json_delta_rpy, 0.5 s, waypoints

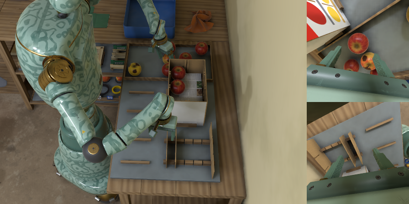R 453 -320 206, -1 0 -100, -99 16 1, 78. L 456 205 118, 22 -6 -97, -69 70 -20, 84. Base. Camera 483 -1120 1454, -5 61 -79, 100 5 -2

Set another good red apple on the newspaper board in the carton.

{"right": {"position": {"x": 0.1, "y": -0.4, "z": -0.2}}, "left": {"position": {"x": 12.8, "y": -6.7, "z": -72.1}, "rotation": {"roll": -0.5, "pitch": -0.5, "yaw": -0.2}}}
